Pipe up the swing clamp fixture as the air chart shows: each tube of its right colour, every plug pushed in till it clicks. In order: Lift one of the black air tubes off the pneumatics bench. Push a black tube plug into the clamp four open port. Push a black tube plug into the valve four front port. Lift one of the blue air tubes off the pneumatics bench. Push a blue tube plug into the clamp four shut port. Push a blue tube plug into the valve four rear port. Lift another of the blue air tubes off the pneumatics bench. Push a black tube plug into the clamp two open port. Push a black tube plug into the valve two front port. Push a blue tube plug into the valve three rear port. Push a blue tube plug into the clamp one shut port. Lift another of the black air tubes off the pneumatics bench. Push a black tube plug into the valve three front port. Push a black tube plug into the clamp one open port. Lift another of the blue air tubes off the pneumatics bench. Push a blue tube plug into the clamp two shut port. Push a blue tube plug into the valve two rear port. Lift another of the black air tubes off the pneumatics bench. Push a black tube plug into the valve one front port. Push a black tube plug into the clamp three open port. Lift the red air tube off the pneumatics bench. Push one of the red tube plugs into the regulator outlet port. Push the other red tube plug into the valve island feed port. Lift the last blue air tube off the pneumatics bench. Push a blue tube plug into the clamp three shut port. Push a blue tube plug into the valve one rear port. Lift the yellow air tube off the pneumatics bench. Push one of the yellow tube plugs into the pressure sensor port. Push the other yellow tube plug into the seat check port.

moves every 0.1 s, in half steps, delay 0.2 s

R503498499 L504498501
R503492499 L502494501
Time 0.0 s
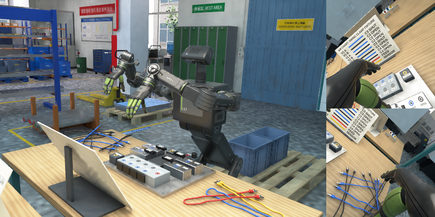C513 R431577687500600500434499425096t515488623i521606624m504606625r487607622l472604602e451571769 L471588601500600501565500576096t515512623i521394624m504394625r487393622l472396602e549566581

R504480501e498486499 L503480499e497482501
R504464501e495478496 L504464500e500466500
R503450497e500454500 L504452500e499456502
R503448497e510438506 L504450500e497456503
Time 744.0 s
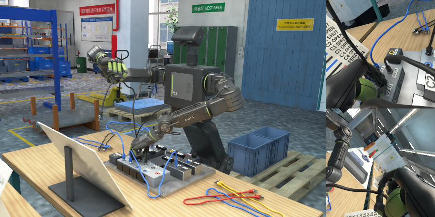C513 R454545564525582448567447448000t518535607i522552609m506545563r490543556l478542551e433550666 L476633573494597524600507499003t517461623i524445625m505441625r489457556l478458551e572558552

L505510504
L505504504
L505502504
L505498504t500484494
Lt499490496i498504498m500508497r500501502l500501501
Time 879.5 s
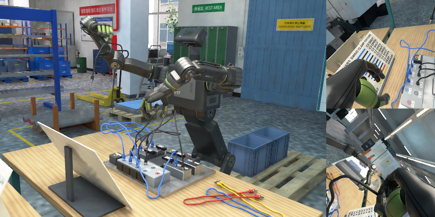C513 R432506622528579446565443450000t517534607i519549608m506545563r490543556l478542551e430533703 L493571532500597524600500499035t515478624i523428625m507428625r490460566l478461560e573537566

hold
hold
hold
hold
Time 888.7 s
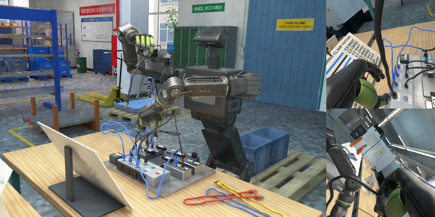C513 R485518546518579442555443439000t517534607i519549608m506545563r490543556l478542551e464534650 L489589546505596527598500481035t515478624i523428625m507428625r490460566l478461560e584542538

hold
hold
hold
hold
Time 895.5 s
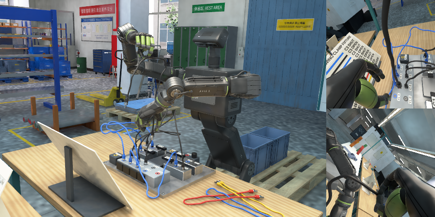C513 R485518546518579442555443439000t517534607i519549608m506545563r490543556l478542551e464534650 L489589546505596527598500481035t515478624i523428625m507428625r490460566l478461560e584542538

hold
hold
hold
hold
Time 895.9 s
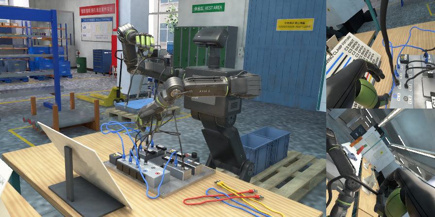C513 R485518546518579442555443439000t517534607i519549608m506545563r490543556l478542551e464534650 L489589546505596527598500481035t515478624i523428625m507428625r490460566l478461560e584542538

hold
hold
hold
hold
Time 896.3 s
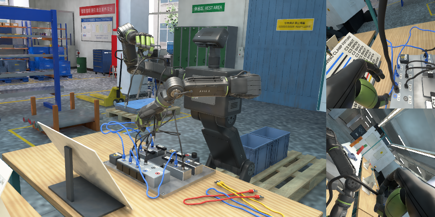C513 R485518546518579442555443439000t517534607i519549608m506545563r490543556l478542551e464534650 L489589546505596527598500481035t515478624i523428625m507428625r490460566l478461560e584542538

hold
hold
hold
hold
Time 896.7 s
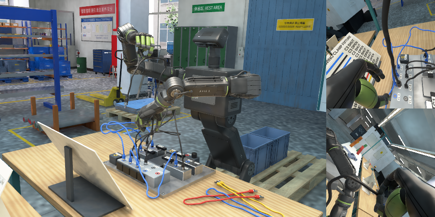C513 R485518546518579442555443439000t517534607i519549608m506545563r490543556l478542551e464534650 L489589546505596527598500481035t515478624i523428625m507428625r490460566l478461560e584542538

hold
hold
hold
hold
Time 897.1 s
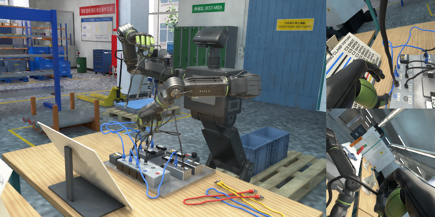C513 R485518546518579442555443439000t517534607i519549608m506545563r490543556l478542551e464534650 L489589546505596527598500481035t515478624i523428625m507428625r490460566l478461560e584542538

hold
hold
hold
hold
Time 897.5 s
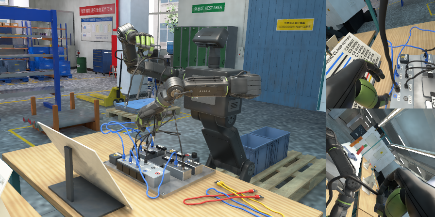C513 R485518546518579442555443439000t517534607i519549608m506545563r490543556l478542551e464534650 L489589546505596527598500481035t515478624i523428625m507428625r490460566l478461560e584542538

hold
hold
hold
hold
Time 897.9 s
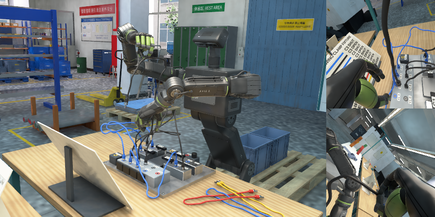C513 R485518546518579442555443439000t517534607i519549608m506545563r490543556l478542551e464534650 L489589546505596527598500481035t515478624i523428625m507428625r490460566l478461560e584542538

hold
hold
hold
hold
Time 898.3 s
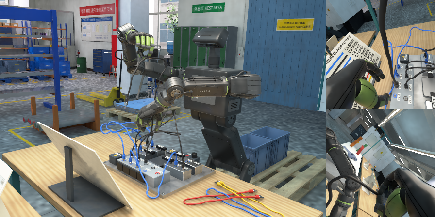C513 R485518546518579442555443439000t517534607i519549608m506545563r490543556l478542551e464534650 L489589546505596527598500481035t515478624i523428625m507428625r490460566l478461560e584542538

hold
hold
hold
hold
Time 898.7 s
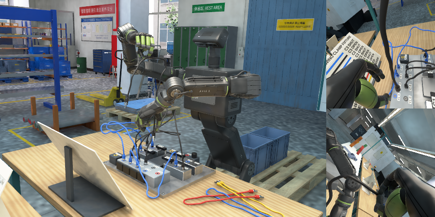C513 R485518546518579442555443439000t517534607i519549608m506545563r490543556l478542551e464534650 L489589546505596527598500481035t515478624i523428625m507428625r490460566l478461560e584542538

hold
hold
hold
hold
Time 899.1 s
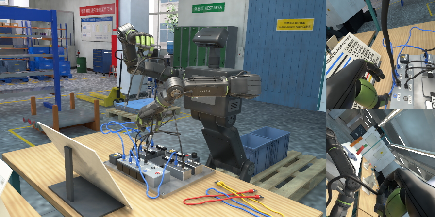C513 R485518546518579442555443439000t517534607i519549608m506545563r490543556l478542551e464534650 L489589546505596527598500481035t515478624i523428625m507428625r490460566l478461560e584542538

hold
hold
hold
hold
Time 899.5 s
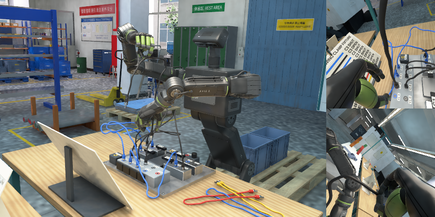C513 R485518546518579442555443439000t517534607i519549608m506545563r490543556l478542551e464534650 L489589546505596527598500481035t515478624i523428625m507428625r490460566l478461560e584542538

hold
hold
hold
hold
